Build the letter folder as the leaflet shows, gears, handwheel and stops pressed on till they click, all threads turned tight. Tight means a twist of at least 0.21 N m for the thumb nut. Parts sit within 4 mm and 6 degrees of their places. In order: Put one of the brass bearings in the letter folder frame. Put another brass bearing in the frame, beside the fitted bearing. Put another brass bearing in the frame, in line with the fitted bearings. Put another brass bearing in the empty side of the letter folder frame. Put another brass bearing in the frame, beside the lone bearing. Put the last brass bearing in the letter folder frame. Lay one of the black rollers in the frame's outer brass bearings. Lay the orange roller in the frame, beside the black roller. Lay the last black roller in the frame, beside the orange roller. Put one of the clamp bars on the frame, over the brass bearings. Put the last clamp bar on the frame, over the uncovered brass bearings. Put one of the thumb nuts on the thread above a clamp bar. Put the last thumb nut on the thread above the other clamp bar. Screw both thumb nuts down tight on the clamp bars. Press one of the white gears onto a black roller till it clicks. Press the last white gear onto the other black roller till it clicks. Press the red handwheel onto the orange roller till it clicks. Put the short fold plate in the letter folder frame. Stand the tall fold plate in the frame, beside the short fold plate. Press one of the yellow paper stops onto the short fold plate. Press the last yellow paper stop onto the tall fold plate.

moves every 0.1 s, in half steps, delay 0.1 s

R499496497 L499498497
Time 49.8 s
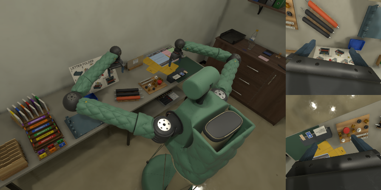C547 R598748587500600500417500445110e722709565 L466743531500600500417500445110e417703416

R499488497 L499490497
R502478497 L502478497500500500460
R512458496500506500500 L518466503500506500460
R527436492500514500500 L543462512500514500460
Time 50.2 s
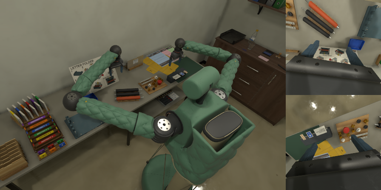C547 R599744587500600500416500446110e722709565 L467739532500600500416500446070e418702417

R547430491500524500500 L569482523500522500460
R564442491500532500500 L586514527500526500479
R574458491500536500500 L589544530500528500500e520520570
R574470488501536498500 L587554529501528498500e523524572
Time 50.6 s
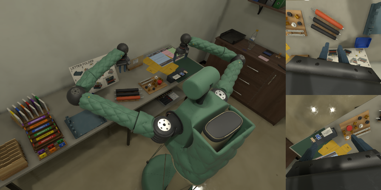C547 R613732586500600500405500468110e731708558 L486743539500600500407499464029e421702429

R572480487501538498500 L584558526501528498500e524528570
R574484488498538499500 L582562525501526498500e528530573
R577486487498538499500 L581562527500526500500
R577486487500538500500 L583560528500528500500
